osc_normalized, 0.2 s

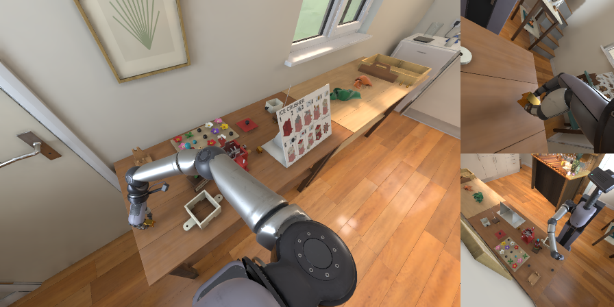R 448 104 46, 0 0 -100, -74 67 0, 7, tips 13 24 104, 13 50 106, 5 37 58, -8 34 51. Base. Head -35 50. Camera 115 -45 682, 53 -37 -77, -57 -82 0

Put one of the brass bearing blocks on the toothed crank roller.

[0.001, -0.001, 0.050, 0.000, 0.000, 0.000, 1.00, 0.005, 0.006, 0.003, 0.000, 0.000, 0.000, 0.000, 0.000, -0.009, 0.000, 0.000, -0.009, 0.000, 0.000, 0.000, 0.000, 0.000]
